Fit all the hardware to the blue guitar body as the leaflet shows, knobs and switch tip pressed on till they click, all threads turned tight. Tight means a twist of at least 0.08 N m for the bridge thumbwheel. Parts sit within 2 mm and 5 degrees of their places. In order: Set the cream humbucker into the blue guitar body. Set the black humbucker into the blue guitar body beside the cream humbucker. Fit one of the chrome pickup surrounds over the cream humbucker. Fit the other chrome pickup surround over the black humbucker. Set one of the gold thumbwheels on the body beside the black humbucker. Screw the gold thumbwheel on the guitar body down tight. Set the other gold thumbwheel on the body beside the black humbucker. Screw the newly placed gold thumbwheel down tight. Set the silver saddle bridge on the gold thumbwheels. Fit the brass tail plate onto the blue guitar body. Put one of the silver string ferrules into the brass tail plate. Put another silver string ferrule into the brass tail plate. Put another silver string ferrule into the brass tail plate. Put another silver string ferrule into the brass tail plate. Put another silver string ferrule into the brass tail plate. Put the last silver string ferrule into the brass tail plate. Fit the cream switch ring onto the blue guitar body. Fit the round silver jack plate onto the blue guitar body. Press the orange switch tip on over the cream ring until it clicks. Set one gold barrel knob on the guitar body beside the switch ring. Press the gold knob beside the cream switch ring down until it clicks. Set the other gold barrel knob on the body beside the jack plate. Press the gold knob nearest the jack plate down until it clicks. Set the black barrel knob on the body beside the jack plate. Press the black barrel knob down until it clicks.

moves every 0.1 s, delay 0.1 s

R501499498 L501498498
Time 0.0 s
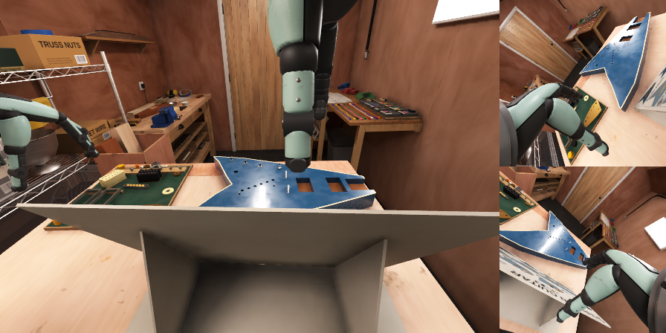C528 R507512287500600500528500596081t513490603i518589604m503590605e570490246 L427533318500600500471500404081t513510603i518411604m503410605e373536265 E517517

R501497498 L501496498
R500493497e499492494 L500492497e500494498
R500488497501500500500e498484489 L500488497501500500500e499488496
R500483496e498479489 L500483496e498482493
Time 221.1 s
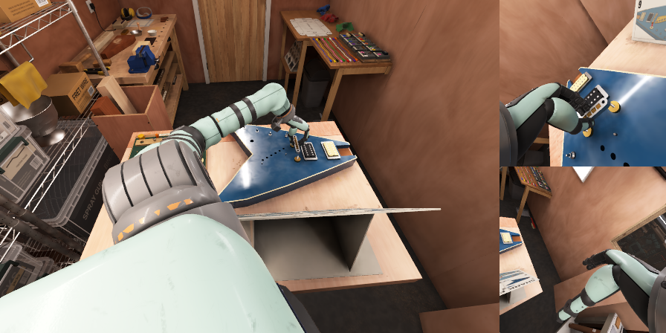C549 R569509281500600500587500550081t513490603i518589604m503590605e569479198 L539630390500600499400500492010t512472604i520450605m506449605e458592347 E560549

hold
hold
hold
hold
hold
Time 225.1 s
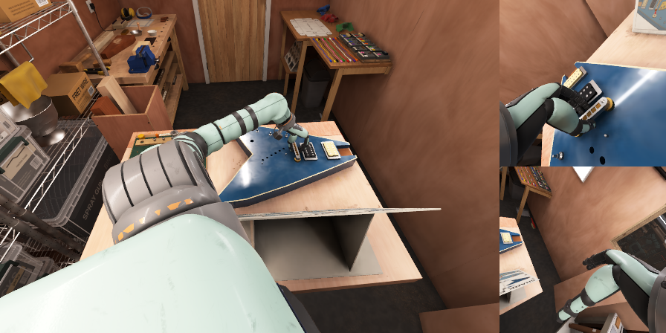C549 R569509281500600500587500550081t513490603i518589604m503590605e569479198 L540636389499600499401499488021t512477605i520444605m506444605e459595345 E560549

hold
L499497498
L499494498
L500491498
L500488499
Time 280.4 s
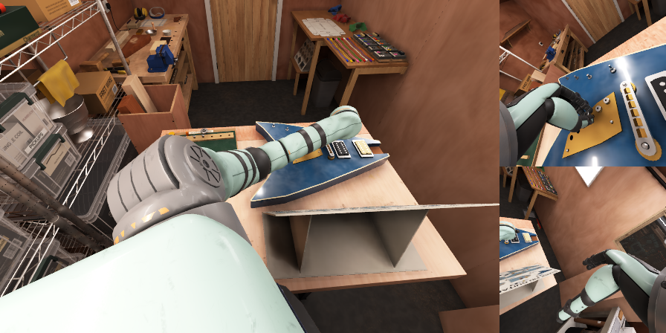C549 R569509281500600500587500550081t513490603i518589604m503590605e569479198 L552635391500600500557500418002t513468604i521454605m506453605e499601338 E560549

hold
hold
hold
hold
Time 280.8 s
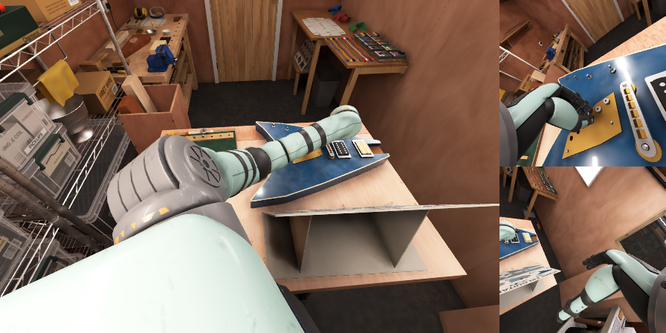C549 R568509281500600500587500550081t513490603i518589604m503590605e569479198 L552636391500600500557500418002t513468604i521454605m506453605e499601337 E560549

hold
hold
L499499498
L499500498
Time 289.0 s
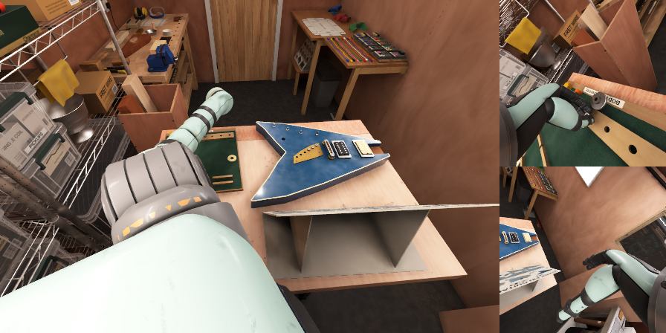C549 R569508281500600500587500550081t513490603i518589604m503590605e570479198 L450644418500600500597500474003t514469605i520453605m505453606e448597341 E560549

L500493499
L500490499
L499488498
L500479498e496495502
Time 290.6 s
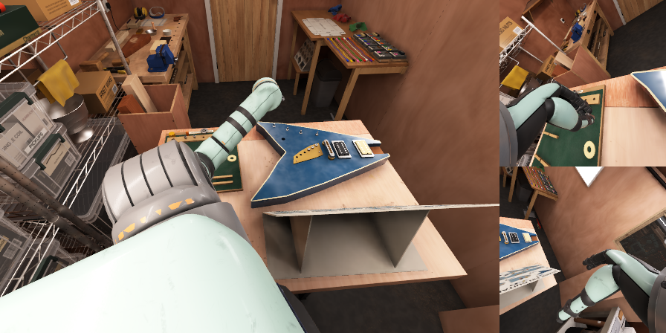C549 R569508281500600500587500550081t513490603i518589604m503590605e569479198 L499624404500600501572501431003t513468604i520454605m506453606e466606337 E560549

L551498483500509500500e531503499
L552499483500508499500e533502498
L551499483500506499500e535500498
L551500483500505499500e539500494
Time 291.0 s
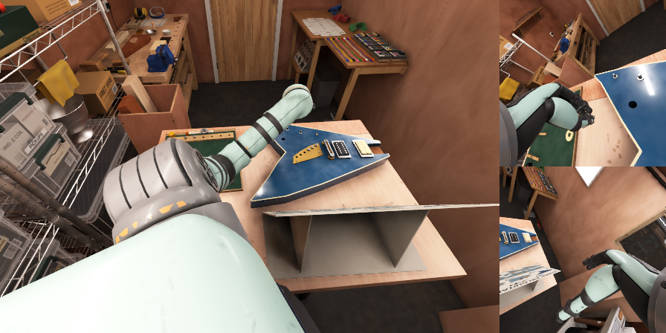C549 R569509281500600500587500550081t513490603i518589604m503590605e569479198 L522625397500600501564501423003t513468604i520454605m506453606e480607337 E560549

L550500484500504500500e540499492
L546500485500504500500e534495495
L540502486500504499500e526493498
L530507489500503499500e516494500
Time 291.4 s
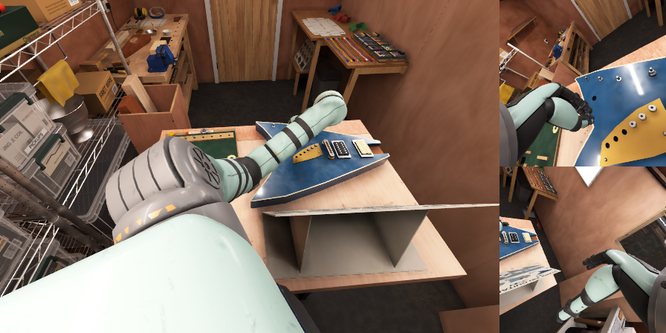C549 R569509281500600500587500550081t513490603i518589604m503590605e569479198 L542626391500600500559500419003t513468604i520454605m506453606e495606334 E560549

L519513492e507496502
L509514496
L503510498
L500506498
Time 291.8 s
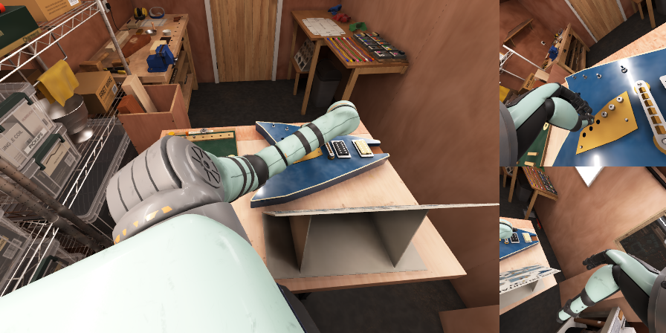C549 R568508281500600500587500550081t513490603i518589604m503590605e569479198 L548632389500600500558500418003t513468604i520454605m506453606e497604335 E560549

hold
hold
hold
L499499498
L499500497
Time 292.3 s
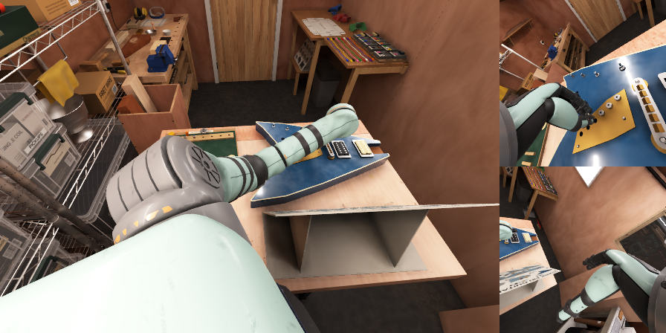C549 R569508281500600500587500550081t513490603i518589604m503590605e569479198 L548633389500600500558500418003t513468604i520454605m506453606e497605335 E560549

L499500496
L499500496
L500501497
L500501498
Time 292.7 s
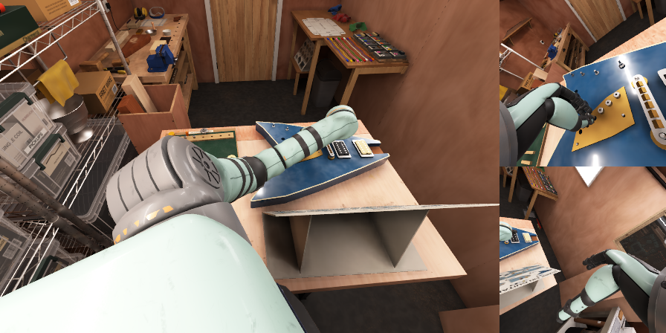C549 R568508281500600500587500550081t513490603i518589604m503590605e569479198 L548634388500600500558500418003t513468604i520454605m506453606e497605334 E560549

L500500499
L499500499
hold
L499499498
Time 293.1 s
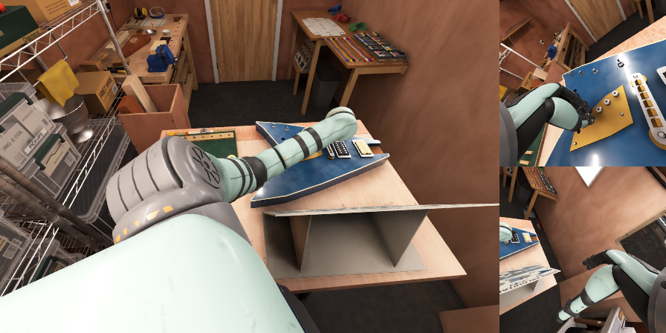C549 R569508281500600500587500550081t513490603i518589604m503590605e569479198 L548635388500600500558500418003t513468604i520454605m506453606e496605334 E560549

L500499498
L500500498
L500500499
L500500499
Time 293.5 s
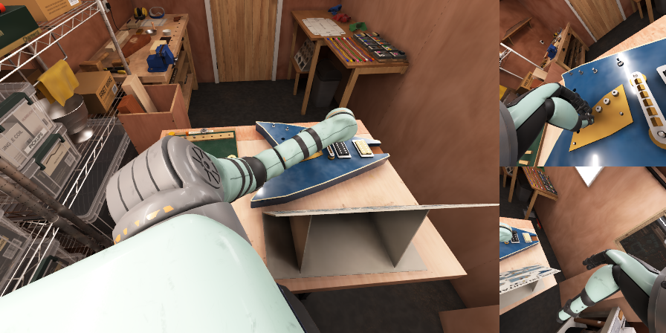C549 R569508281500600500587500550081t513490603i518589604m503590605e569479198 L548636388500600500558500418003t513468604i520454605m506453606e496605334 E560549

L500501498
L499502498
hold
hold
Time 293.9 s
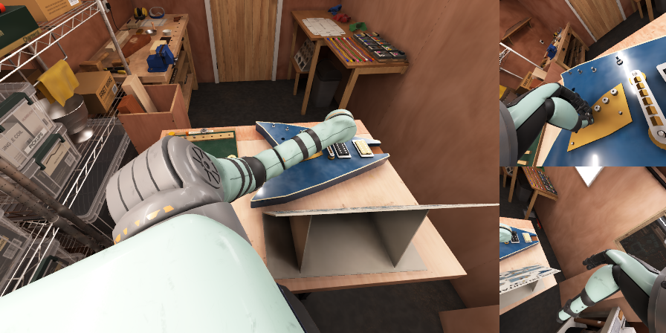C549 R569508281500600500587500550081t513490603i518589604m503590605e569479198 L548637388500600500558500418003t513468604i520454605m506453606e496605334 E560549

hold
L500499498t499493498i500503499m499505498
Lt500498500i500501500m500501500
Lt500501500i500499500m500499500
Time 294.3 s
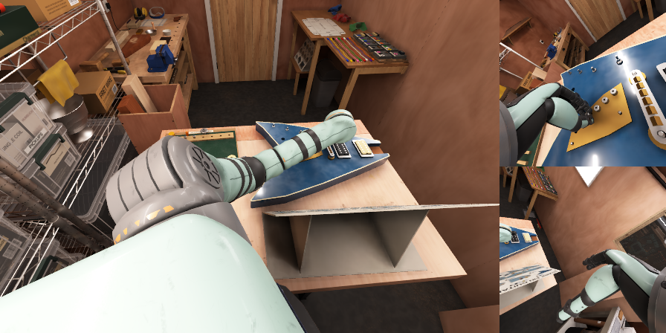C549 R569508281500600500587500550081t513490603i518589604m503590605e569479198 L548637388500600500558500418004t513469605i520454605m506453606e496605334 E560549

Lt500501500i500498500m500498500
Lt500501500i500497500m500497500
Lt500502499i500497500m500497500
Lt500507499i499493500m500491500
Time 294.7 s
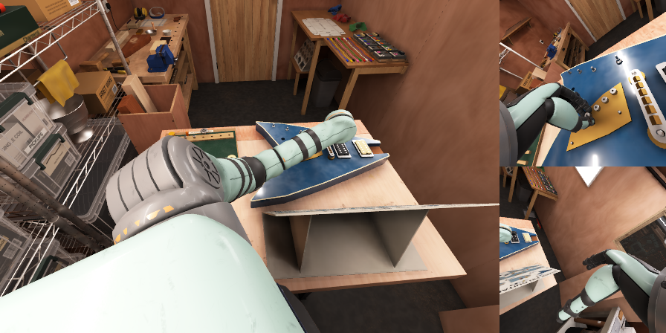C549 R569508281500600500587500550081t513490603i518589604m503590605e569479198 L548637388500600500558500418008t513471605i520451605m506451606e496605334 E560549

Lt500508500i500494500m500491500
Lt500505500i500496500m500492500
Lt500501500
L500497499
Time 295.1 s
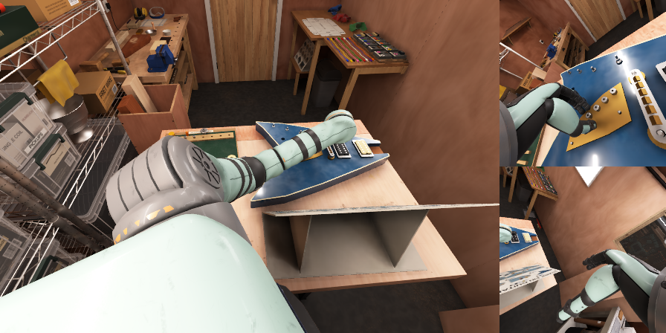C549 R568508281500600500587500550081t513490603i518589604m503590605e569479198 L548637388500600500558500418021t513477604i520445605m506442605e496605334 E560549

L500494499m500501500
L499490499m500503500
L499486498
L495483499500501500500
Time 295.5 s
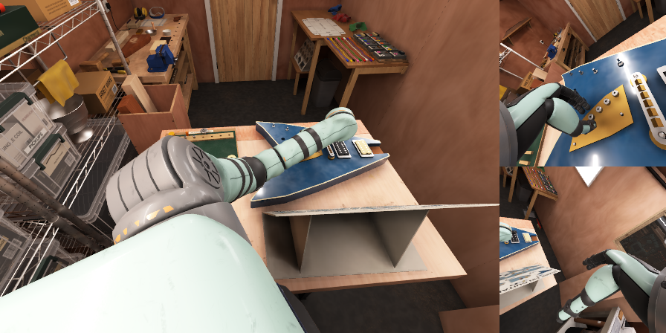C549 R569508281500600500587500550081t513490603i518589604m503590605e569479198 L548634388500600500558500418020t513477604i520445605m506444605e497605334 E560549

L483481503500502500500
L468482507500503500500e475504505
L455489509500504500500e461504507
L448495511500504500500e452503507
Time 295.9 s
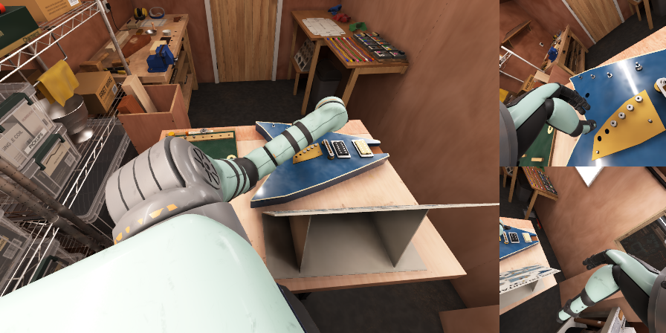C549 R568509281500600500587500550081t513490603i518589604m503590605e568479198 L535628392501600500554500416019t513477604i520445605m506444605e486608335 E560549

L446497512500504500500
L446497512500505501500
L448497512500505501500
L448497511500505500500
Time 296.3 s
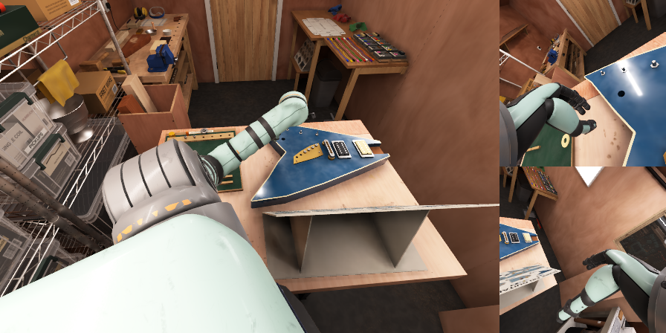C549 R569508281500600500587500550081t513490603i518589604m503590605e569479198 L512627397500600500548500412019t513477604i520445605m506445605e464606337 E560549

L447497511500505500500e446483500
L447498511500504501500e449481497
L447498512500504500500
L447498512500505500500
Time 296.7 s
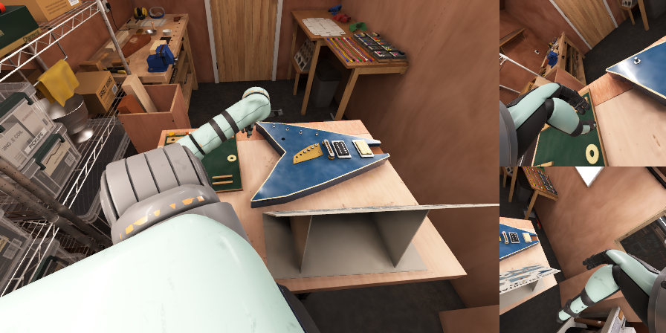C549 R569509281500600500587500550081t513490603i518589604m503590605e569479198 L489627403501600500541500409019t513477604i520445605m506445605e441598335 E560549

L447499512500505500500
L447499511500504500500
L447499511500504501500
L447500512501505501500
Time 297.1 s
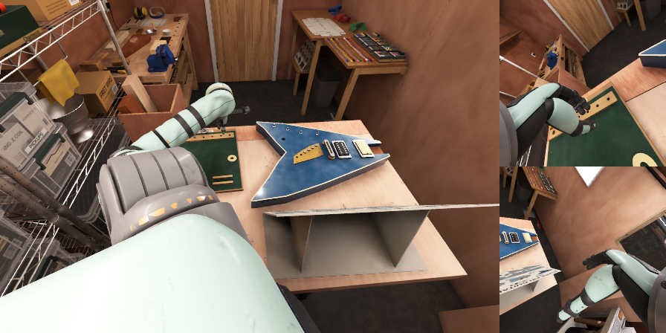C549 R569508281500600500587500550081t513490603i518589604m503590605e570479198 L465627409500600499534499406019t513477604i520445605m506445605e426592329 E560549

L448500512501505500500
L450500511500504500500
L456501509500504501500
L463504507501503501500
